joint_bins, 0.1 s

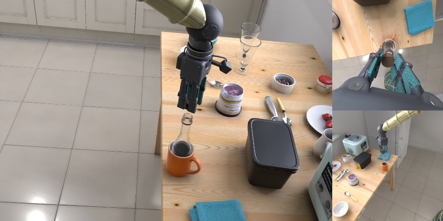R joints 139 34 -21 75 -11 -55 -139, 727 -745 278, 1 0 -100, -95 -30 -1, 30. Torso joints 704. Camera 73 -1197 906, 59 48 -65, 69 -71 10

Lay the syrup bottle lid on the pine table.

124 125 130 124 132 126 129 3 128
